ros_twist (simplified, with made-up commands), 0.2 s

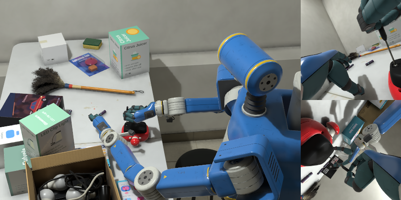R 527 -310 135, 83 -53 -17, 53 85 -2, 0, tips 18 36 107, 19 54 108, 7 44 66. L 635 -289 50, 21 -62 -76, -65 49 -58, 85, tips 15 3 124, 21 -97 125, 4 -97 125. Base. Camera 262 1216 1363, 8 -79 -60, -99 -11 0

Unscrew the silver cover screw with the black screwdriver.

right_twist: {linear: {x: 0.000, y: 0.000, z: 0.000}, angular: {x: 0.00, y: 0.00, z: 0.00}}
right_gripper: {position: 0.000}
right_thumb: {thumb_x: 0.000, thumb_y: 0.000, thumb_z: 0.000}
right_index: {index_x: 0.000, index_y: 0.000, index_z: 0.000}
right_middle: {middle_x: 0.000, middle_y: 0.000, middle_z: 0.000}
left_twist: {linear: {x: 0.000, y: 0.000, z: 0.000}, angular: {x: 0.00, y: 0.00, z: 0.00}}
left_gripper: {position: 0.085}
left_thumb: {thumb_x: 0.000, thumb_y: 0.000, thumb_z: 0.000}
left_index: {index_x: 0.000, index_y: 0.000, index_z: 0.000}
left_middle: {middle_x: 0.000, middle_y: 0.000, middle_z: 0.000}
cmd_vel: {linear: {x: 0.000, y: 0.000}, angular: {z: 0.00}}
